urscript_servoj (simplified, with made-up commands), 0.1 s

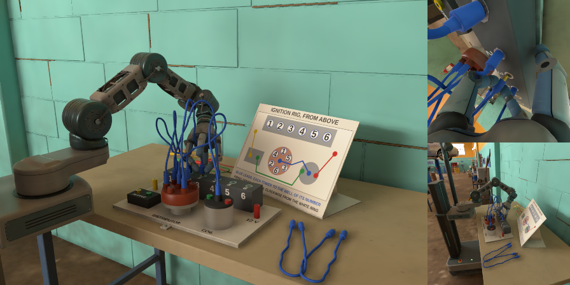R joints -6 11 53 82 80 60 -21, 479 -205 97, -59 -45 -68, 61 -79 -1, 9, tips 0 -13 156, 98 0 155, 0 15 156, -98 0 155. Torso joints 575. Base. Camera -414 -1077 529, 71 65 -27, 67 -74 -2
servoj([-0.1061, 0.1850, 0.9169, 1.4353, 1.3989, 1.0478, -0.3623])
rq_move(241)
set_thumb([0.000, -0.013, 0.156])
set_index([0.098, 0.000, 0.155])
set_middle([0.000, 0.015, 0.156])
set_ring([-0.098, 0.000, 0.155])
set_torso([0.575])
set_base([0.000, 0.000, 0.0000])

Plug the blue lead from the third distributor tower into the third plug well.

servoj([-0.1058, 0.1815, 0.9303, 1.4247, 1.4034, 1.0449, -0.3494])
rq_move(255)
set_thumb([0.000, 0.004, 0.146])
set_index([0.097, 0.000, 0.156])
set_middle([0.000, -0.012, 0.139])
set_ring([-0.097, 0.000, 0.156])
